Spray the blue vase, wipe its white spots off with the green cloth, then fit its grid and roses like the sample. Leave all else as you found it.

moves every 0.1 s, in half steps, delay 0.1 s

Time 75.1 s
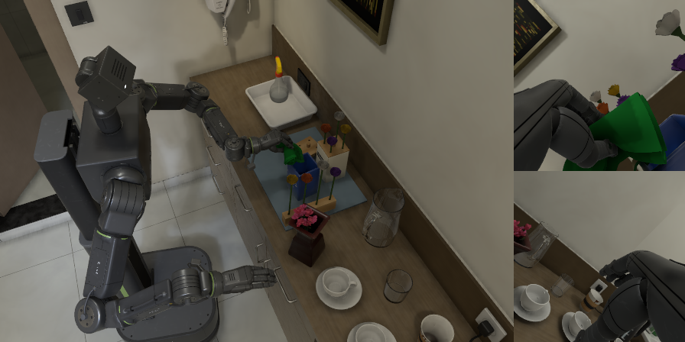C549 R490768388551585513582447520080t513490603i518589604m503590605r489590602l476588586e383778374 L520787524576562519440579486012t512481604i518456606m502456609r488458604l477460592e432770580

L499506436e494560428
L499504467502500490500
hold
hold
hold
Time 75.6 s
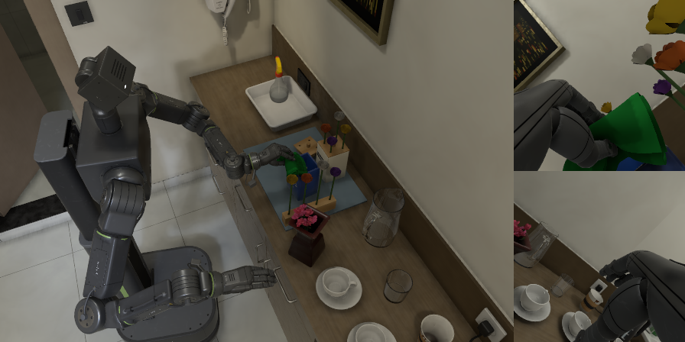C549 R490768388551585513582447520080t513490603i518589604m503590605r489590602l476588586e383778374 L520788513582553521448584487012t512481604i518457606m502456609r488458604l477460592e432782566

hold
L497498501501500498500
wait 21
L492516499e486516492
L486534496e472530484
L483548495e463540475
L483552495e460542472
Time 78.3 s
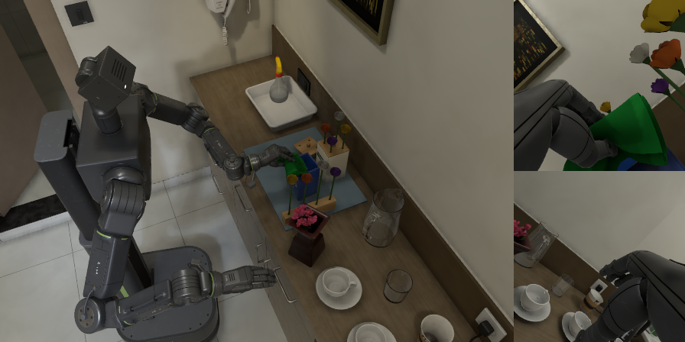C549 R490768388551585513582447520080t513490603i518589604m503590605r489590602l476588586e383778374 L520790513582553521448585487012t512481604i518456606m502456609r488458604l477460592e430784565

L486552496e461540470
L490552498e464536471
L494550499e474528475
L496544500
L498530504
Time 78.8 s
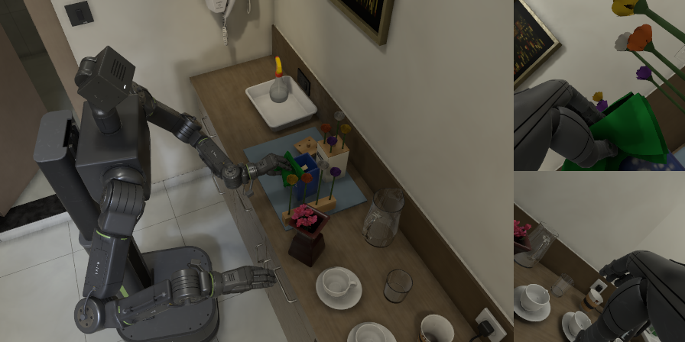C549 R490768388551585513582447520080t513490603i518589604m503590605r489590602l476588586e383778374 L517801512582553521448585487012t512481604i518457606m502456609r488458604l477460592e422792560

hold
L499506502
hold
hold
hold
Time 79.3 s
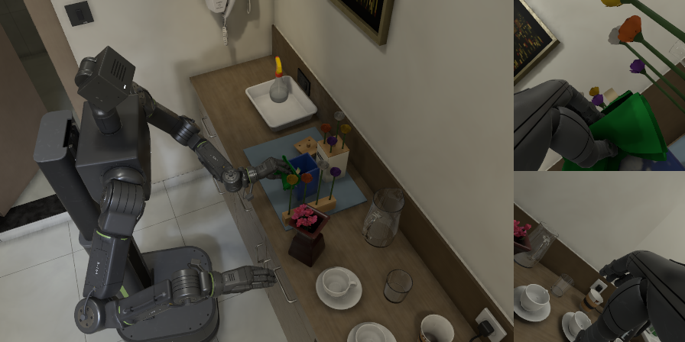C549 R490768388551585513582447520080t513490603i518589604m503590605r489590602l476588586e384778374 L517805512582553521449585487012t512481604i518457606m502456609r488458604l477460592e421793559

hold
L501498503
L503506503
L502522505
L504538506
L504546506
L504550506
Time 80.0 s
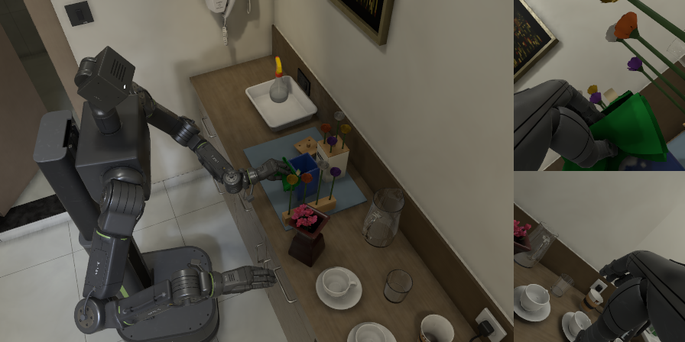C549 R490768387551585513582447520080t513490603i518589604m503590605r489590602l476588586e384778374 L518808512582553521449585487012t512481604i518457606m502456609r488458604l477460592e421793558

L504552506
L503552503
L503552503
L503552503
L502554505
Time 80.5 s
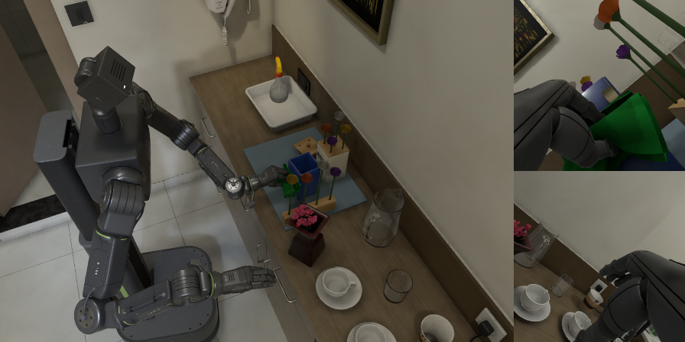C549 R490768388551585513582447520080t513490603i518589604m503590605r489590602l476588586e384778374 L518818512582553521449585487012t512481604i518457606m502456609r488459604l477460592e421795555

L502552505
L502552505
L502542505
hold
hold
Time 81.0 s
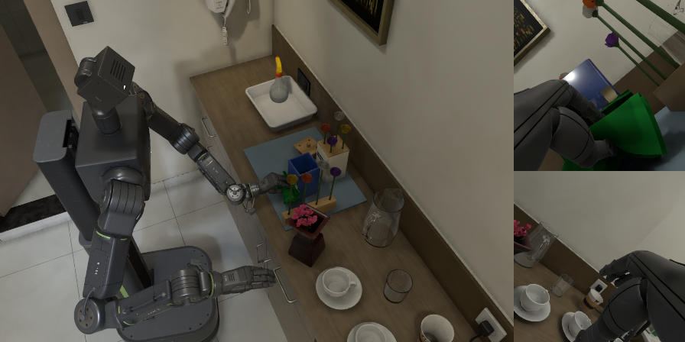C549 R490768387551585513582447520080t513490603i518589604m503590605r489590602l476588586e384778374 L518828512582553521449585487012t512481604i518457606m502456609r488459604l477460592e421796550

hold
hold
hold
hold
L479496493
L454490485498496499500
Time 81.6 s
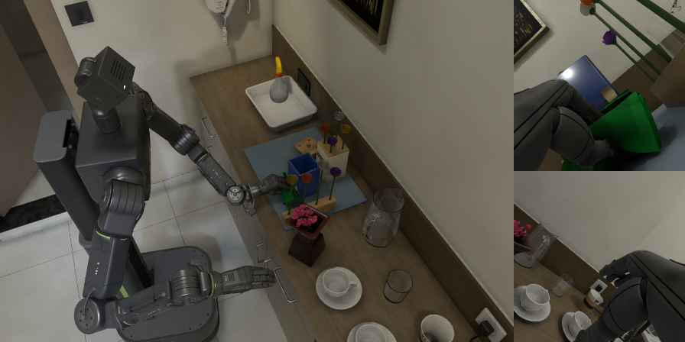C549 R490768388551585513582447520080t513490603i518589604m503590605r489590602l476588586e384778374 L518829512582553521449585487012t512481604i518457606m502456609r488459604l477460592e421796550

L436484487495490507500e446522505
L428476499492482514500e427530497
L432472516489474521500e420532489
L439470526487472525500e422528479
L446472533486470527500i496524487e429524472
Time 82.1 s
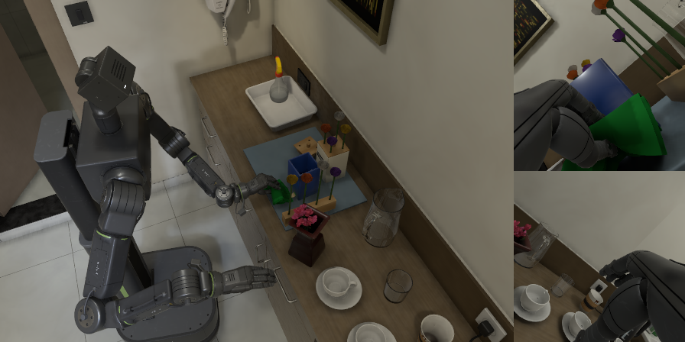C549 R490768388551585513582447520080t513490603i518589604m503590605r489590602l476588586e384778374 L506826512575561526443579478012t511481604i518457606m502456609r488458604l477460592e411800550

L450472535486470527500e441518470
L449474537487468525500e446516463
L450474535487470525500e451514457
L456478531489472521500t507458481e459512454
L465482524492478518500e468510458
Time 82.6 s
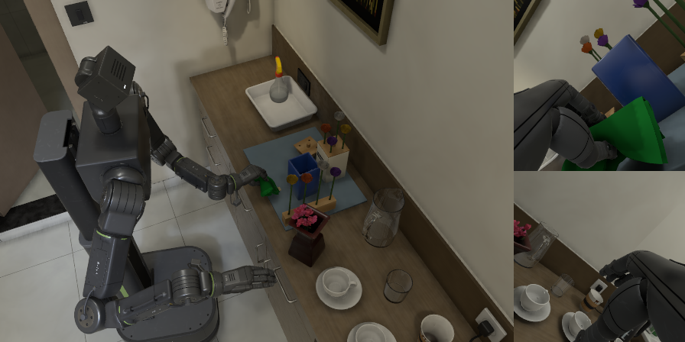C549 R490768388551585513582447520080t513490603i518589604m503590605r489590602l476588586e384778374 L496821519556576533436565459012t510482605i518459605m502456608r488458604l477460592e398804544

L478488516495486511500
hold
hold
L497498501499498502500
hold
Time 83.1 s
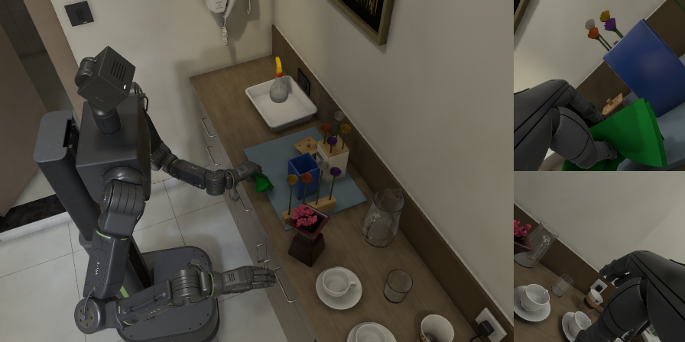C549 R490768388551585513582447520080t513490603i518589604m503590605r489590602l476588586e384778374 L492819522548580535436560452012t510482605i518459605m502457608r488458604l477460592e394805540

hold
hold
L506496535498504506500e488500503
L514494569495508511500e486498522
L522490605491510516500
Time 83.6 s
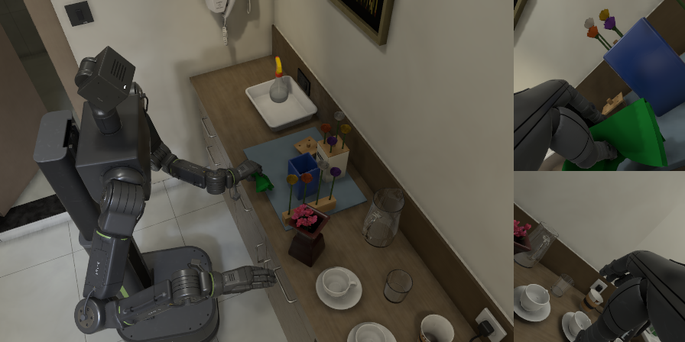C549 R490768387551585513582447520080t513490603i518589604m503590605r489590602l476588586e384778374 L493819524547581534434558452012t510482605i518459605m502457608r488459604l477460592e394805539

L526486625490512518500
L528484636489514519500t507457481
L529482639489516519500e517472607
L529482639489516519500e520462614
L529482639489516521500
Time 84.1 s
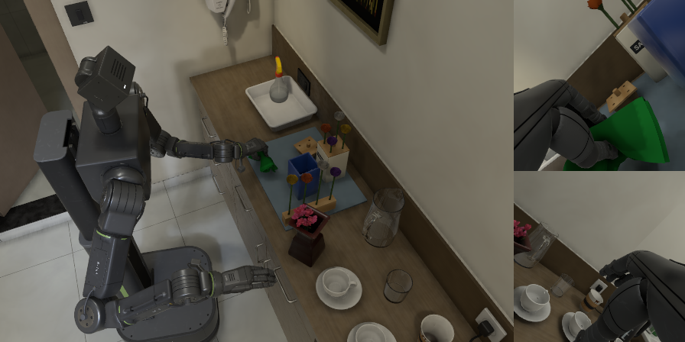C549 R490768388551585513582447520080t513490603i518589604m503590605r489590602l476588586e384778374 L498817548539589525423546456012t511483605i518459605m502457608r489459604l477460592e393803553

L531482640489516521500
L531482640489514521500
L529484639490514522500
L529484639489514521500
L529484639489516521500
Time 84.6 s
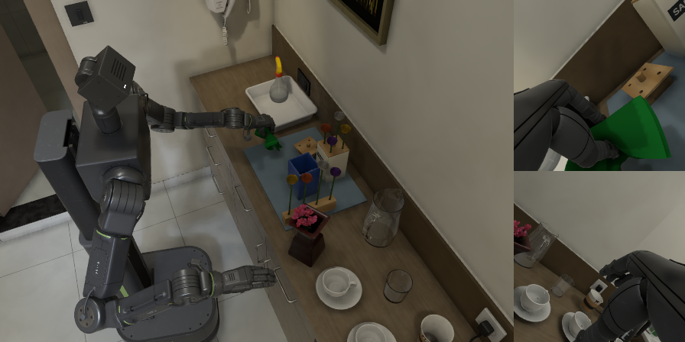C549 R490768388551585513582447520080t513490603i518589604m503590605r489590602l476588586e384778374 L505815576527595515413531462012t512483605i518459605m502458608r489460603l477460592e399793575

L529482639489516519500
L528482641489516519500r501502499
L528482641489514519500
L529482639489514519500
L528488632489514519500t505457481
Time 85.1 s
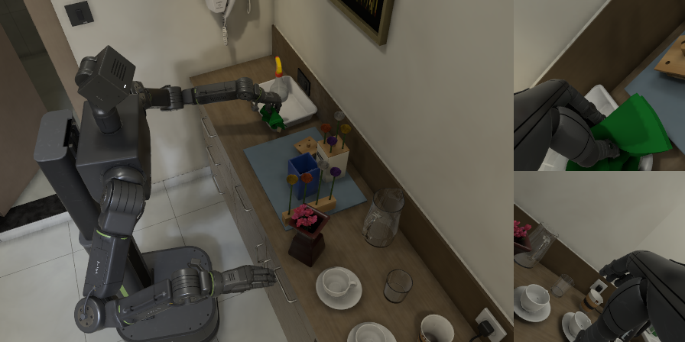C549 R490768388551585513582447520080t513490603i518589604m503590605r489590602l476588586e383778374 L511812604514599506406515471011t513482605i518459605m502458607r489460603l477460592e407778589

L523514604491512516500
L514544569
L507572534498504506500
L501586513
L500588500
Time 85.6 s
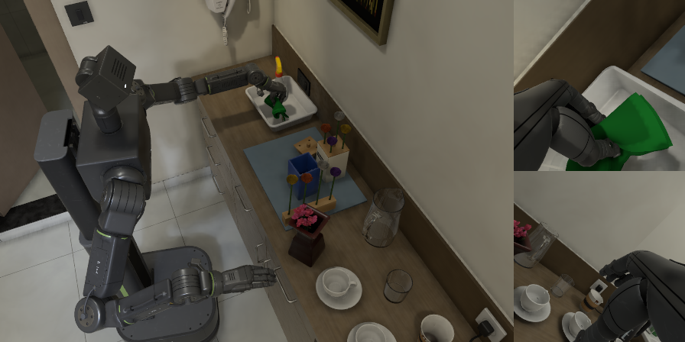C549 R490768388551585513582447521080t513490603i518589604m503590605r489590602l476588586e383778374 L515818621506600501403506476011t514482605i518459605m503458607r489460603l477460592e420770589

L500580496
L499566497
L497554497
L497534497
hold
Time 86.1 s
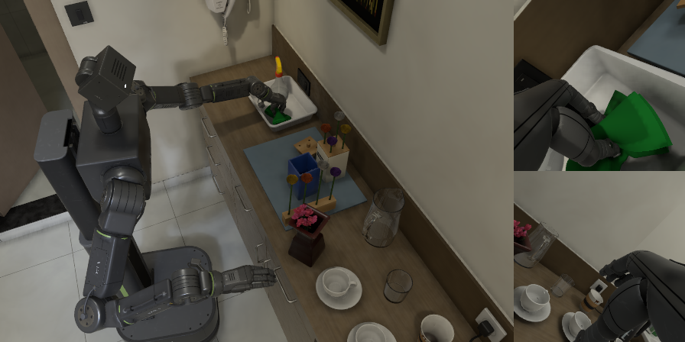C549 R490768388551585513582447520080t513490603i518589604m503590605r489590602l476588586e383778374 L515833621506600501403506476011t514482605i518459605m503458607r489461603l477460592e426772584

hold
L498502499
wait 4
Lt504458482m502514492
Lt502467488i498511494m501504495r499494501l498494501
Lt500488497i500489501m500487498r499483501l497482502
